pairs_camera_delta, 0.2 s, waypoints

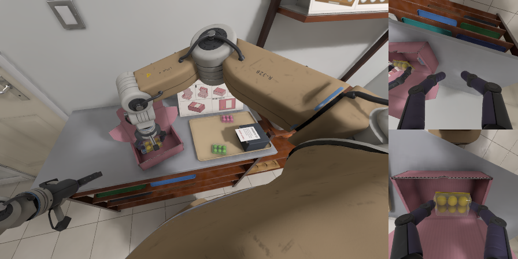R -185 62 571, -14 48 86, -87 36 -35, 67, tips 0 -44 146, 0 40 147. L -354 169 442, -3 6 100, -89 45 -5, 30, tips 0 23 146, 0 -23 147. Base. Head -32 52. Camera 600, 0 -62 -79

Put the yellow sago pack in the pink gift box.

R: position x=-7 y=+5 z=-3 rotation rx=+0.0 ry=-0.9 rz=-0.8 grip=-15 thumb thumb_x=+0 thumb_y=+13 thumb_z=-1 index index_x=+0 index_y=-18 index_z=-2 | L: position x=+0 y=+0 z=+0 grip=+1 thumb thumb_x=+0 thumb_y=+0 thumb_z=+0 index index_x=+0 index_y=+0 index_z=+0 | head pan=+0.1 tilt=+0.0
